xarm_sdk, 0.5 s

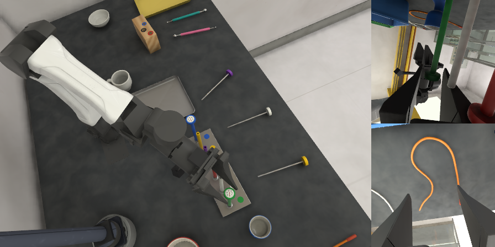R 397 -294 117, 0 2 -100, -3 100 2, 75. L 296 -43 138, 46 -83 -31, 87 49 -2, 34. Camera 243 -157 723, 5 47 -88, 91 -38 -14
right.set_servo_cartesian([397.5, -294.1, 117.3, 178.7, 0.2, -178.4])
right.set_gripper_position(850)
left.set_servo_cartesian([296.3, -43.3, 138.2, -176.1, 72.2, 123.3])
left.set_gripper_position(388)

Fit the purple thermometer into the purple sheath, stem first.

right.set_servo_cartesian([397.4, -294.0, 117.2, 178.7, 0.2, -178.4])
left.set_servo_cartesian([303.2, -22.5, 177.8, -174.6, 69.0, 127.2])
